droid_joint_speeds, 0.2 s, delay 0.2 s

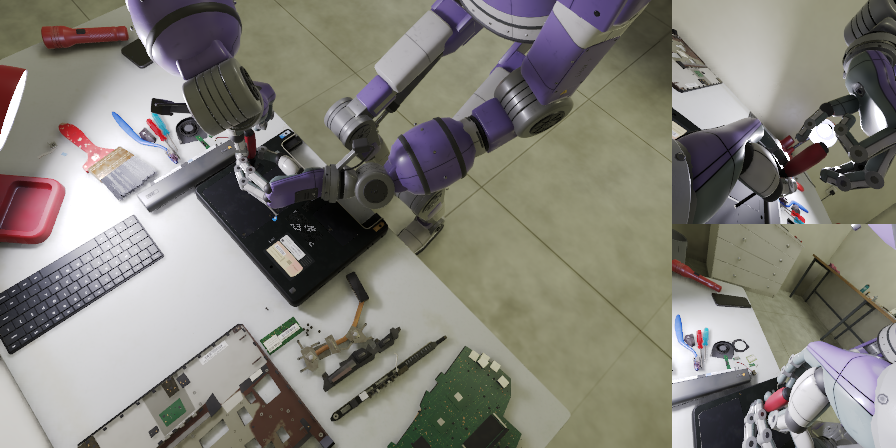R joints 114 19 -103 93 96 -102 -144, 418 -80 161, 2 3 -100, -76 -65 -4, 40, tips 15 19 124, 24 74 126, 6 74 125, -10 40 66. L joints 22 -1 -18 83 128 -30 -51, 425 -82 107, 21 -98 -2, -98 -21 -5, 10, tips 16 -30 125, 21 -54 126, 4 -55 125, -9 -35 99. Torso joints 233. Base. Camera 655 340 788, -35 -30 -89, -76 65 8

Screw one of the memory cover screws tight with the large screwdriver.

[0.01, -0.02, -0.02, 0.06, -0.08, -0.02, -0.10, 0.59, 0.000, 0.000, 0.000, 0.000, 0.000, 0.000, 0.000, 0.000, 0.000, 0.000, 0.000, 0.000, 0.00, 0.00, 0.00, 0.00, 0.00, 0.00, 0.00, 0.90, 0.000, 0.000, 0.000, 0.000, 0.000, 0.000, 0.000, 0.000, 0.000, 0.000, 0.000, 0.000, 0.000, 0.000, 0.000, 0.00]
